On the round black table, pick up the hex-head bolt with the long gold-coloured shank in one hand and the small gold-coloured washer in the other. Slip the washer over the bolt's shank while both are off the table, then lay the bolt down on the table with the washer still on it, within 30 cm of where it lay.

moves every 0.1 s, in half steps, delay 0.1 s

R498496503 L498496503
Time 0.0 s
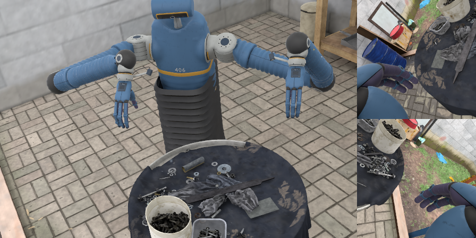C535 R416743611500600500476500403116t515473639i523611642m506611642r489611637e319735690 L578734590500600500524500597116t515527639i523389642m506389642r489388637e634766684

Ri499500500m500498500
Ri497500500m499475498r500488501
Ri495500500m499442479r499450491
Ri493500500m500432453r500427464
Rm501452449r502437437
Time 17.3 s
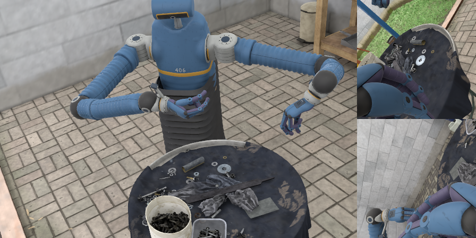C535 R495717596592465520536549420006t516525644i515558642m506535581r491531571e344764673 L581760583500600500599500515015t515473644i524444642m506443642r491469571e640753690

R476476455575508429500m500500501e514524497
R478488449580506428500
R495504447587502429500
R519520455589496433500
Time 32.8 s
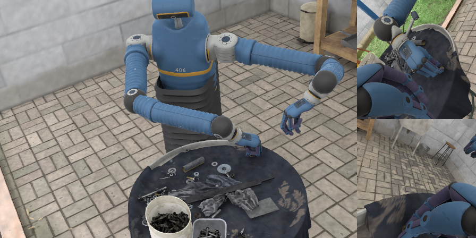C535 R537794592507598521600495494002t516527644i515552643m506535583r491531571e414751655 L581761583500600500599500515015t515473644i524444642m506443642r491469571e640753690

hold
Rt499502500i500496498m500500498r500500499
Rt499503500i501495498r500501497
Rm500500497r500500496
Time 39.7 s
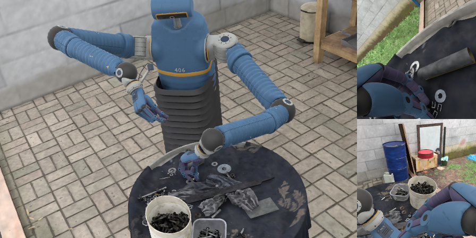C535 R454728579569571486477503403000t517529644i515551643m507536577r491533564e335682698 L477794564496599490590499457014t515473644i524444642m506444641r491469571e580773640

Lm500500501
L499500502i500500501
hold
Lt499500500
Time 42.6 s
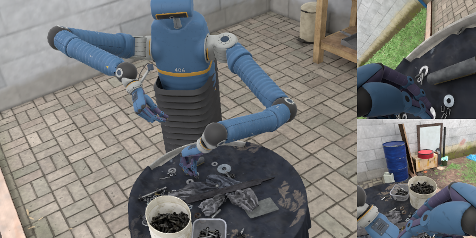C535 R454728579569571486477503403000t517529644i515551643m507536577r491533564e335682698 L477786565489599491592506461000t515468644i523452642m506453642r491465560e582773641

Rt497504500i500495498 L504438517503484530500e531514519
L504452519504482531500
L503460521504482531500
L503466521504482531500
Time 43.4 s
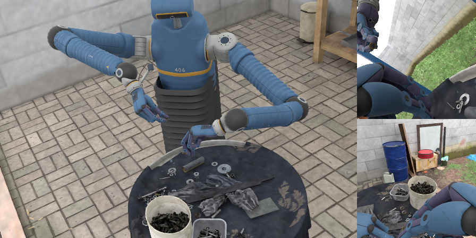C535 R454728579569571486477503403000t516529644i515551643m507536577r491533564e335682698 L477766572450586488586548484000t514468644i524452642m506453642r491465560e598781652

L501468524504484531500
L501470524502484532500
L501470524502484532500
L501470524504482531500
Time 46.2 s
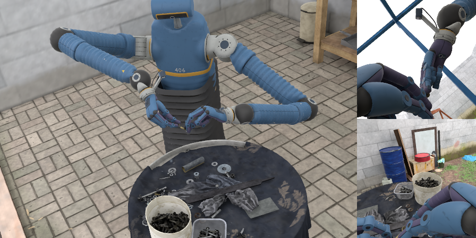C535 R465738583572566477470499405000t516529644i515551643m507536577r491533564e338683694 L477747585415541467538591514000t515468644i524453642m506454642r491465560e614799674

hold
hold
R501498503
R502500501
R502500501
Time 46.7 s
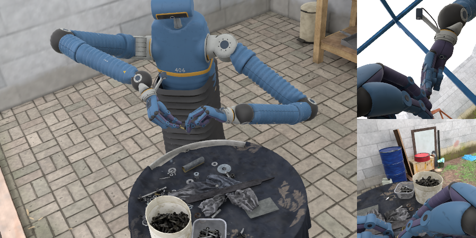C535 R466739583572566477470499405000t516529644i515551643m507536577r491533564e339684693 L477747585415541467538591514000t515468644i524453642m506454642r491465560e614799674

hold
hold
hold
R501498503
R503500502e510500492
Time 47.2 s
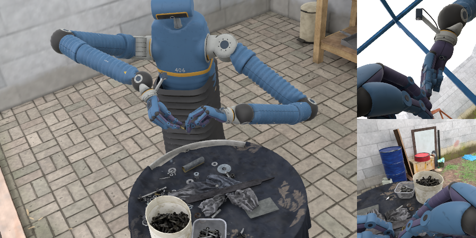C535 R466740583572566477470499405000t516529644i515551643m507536577r491533564e339685693 L477747585415541467538591514000t515468644i524453642m506454642r491465560e614799674

hold
R502498504
hold
R502500504
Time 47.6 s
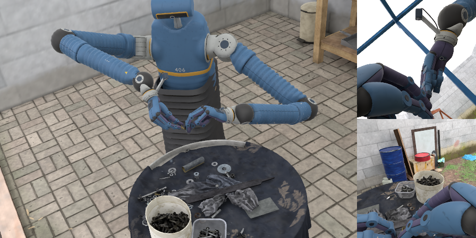C535 R467741583572566477470499405000t516529644i515551643m507536577r491533564e340684693 L477747585415541467538591514000t515468644i524453642m506454642r491465560e614799674

hold
hold
hold
Rt498502500i500497499m500500498
Rt500501500i500499500m500500499
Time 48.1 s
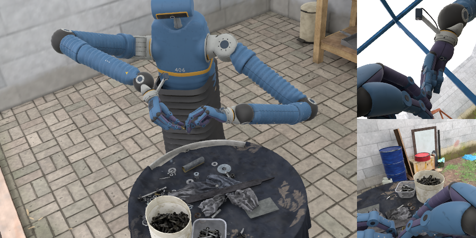C535 R467741583572566477470499405000t516529644i515551643m507536577r491533564e340684692 L477747585415541467538591514000t515468644i524453642m506454642r491465560e614799674

Rt500499500i500501500m500500499
Rm500500499
Rt499498500i500501500
Rt499498500i500502500 Lt500494500
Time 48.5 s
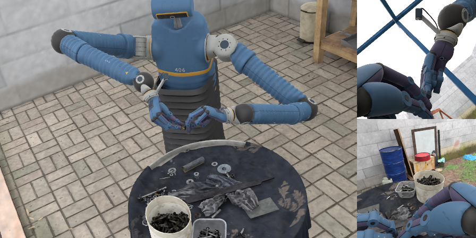C535 R467741583572566477470499405001t517528644i515552643m506536577r491533564e340684692 L477747585415541467538591514000t515468644i524453642m506454642r491465560e614799674

Rt499494500i500506499m500500499
Rt499493500i500510499m500499501r500499503
Rt498495500i500507500m500499502r500499505
Rr500499505
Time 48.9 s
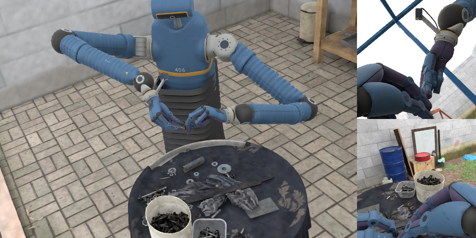C535 R467741583572566477470499405006t517525644i515557642m506535578r491532564e340684692 L477747585415541467538591514000t514468644i524453642m506454642r491465560e614799674

Rt498500500m500500501r500500503
Rt499500499i500499500m500500502r500500502
R492490502
R482482498
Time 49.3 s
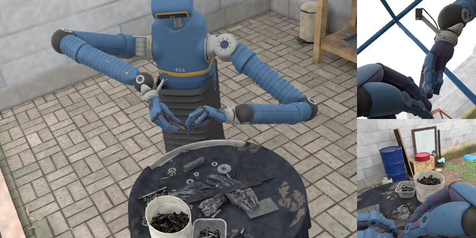C535 R467741583572566477470500405008t516524644i515561642m506534580r491531570e340684692 L477747585415541467538591514000t514468644i524453642m506454642r491465560e614799674

R468472502499500502500
R455464507501500506500e489476526
R444466526503500514500e486464538
R439478549505498522500e480460547
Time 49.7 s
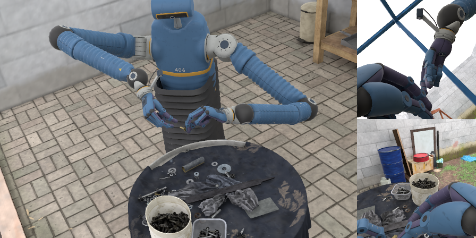C535 R460736583570568477470499405007t517526644i515561642m506534581r491531570e337681696 L477747584415541467538591515000t514468644i524453642m506454642r491465560e614799674

R440492566506498528500e478462550 L508500503500500496500
R440500573510498530500e481464549 L525512501502502489500
R444504576510498532500e485468547 L545526500503506483500
R445504574510498532500e488468546 L560536498505510480500
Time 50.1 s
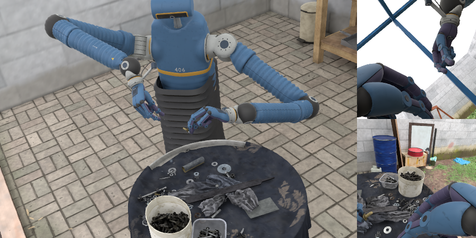C535 R446736597555581482471498404007t517526644i515561642m506534581r491531570e332672709 L481749585417545468543589515000t514468644i524453642m506454642r491465560e616798676

R449506570510496530500e488472542 L569542496506512475500
R452504562509496527500e491476537 L576542495505512473500
R460502553507498523500 L578546496506512471500
R470502540506500518500m500500501 L578548496506512471500
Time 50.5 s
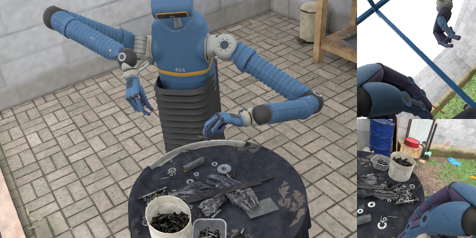C535 R435737611538592488473498404007t517526644i515561642m506534581r491531570e329666719 L497760584424560477559580514000t514468644i524453642m506454642r491465560e622794681

R482500524503500511500 L575546497505512470500e525466513
R491498511 L575548497506512468500e522464509
L573546496507512469500e515468502
Rt499497498 L563546497507514469500e506474494
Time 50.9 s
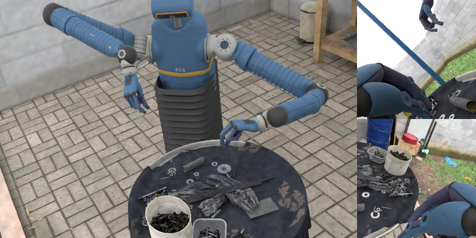C535 R431738616532594489473498404007t517526644i515561642m506534581r491531570e328664723 L514772583437576486576564511000t514468644i524453642m506454642r491465560e629787685

L553542498507514466500
L544538497507512466500
L537538497506512471500
Rm500500501 L529540499504510474500
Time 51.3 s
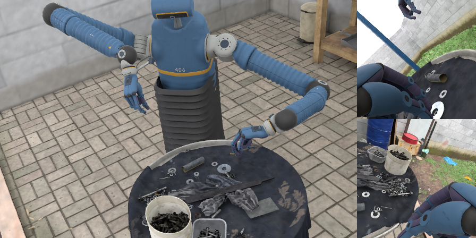C535 R432738616532594489473498404004t517528644i515561642m506534581r491531570e328664723 L526783583455589496589545506000t514467644i524453642m506454642r491465560e630782683

L518538502502506482500
L508528503501502491500
L501520503
L499510502
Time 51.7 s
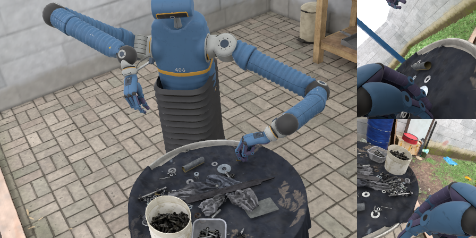C535 R432738616532594489473498404004t517528644i515561642m506534581r491531570e328664723 L530791583464593499593536503000t514467644i524453642m506454642r491465560e629782682

L499504502
L498500503
L498500503
hold
